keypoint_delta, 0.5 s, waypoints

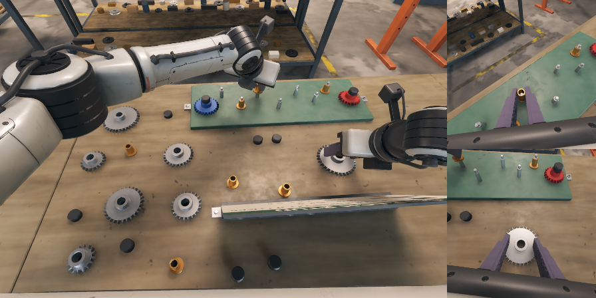R 297 448 314, 5 87 50, 99 0 -10, 54. L 107 417 545, 28 76 58, 90 0 -44, 17. Base. Camera 1303, 0 81 59, 100 0 0

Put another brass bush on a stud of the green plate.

R500506500 L500524499485501508515501493 B500500500
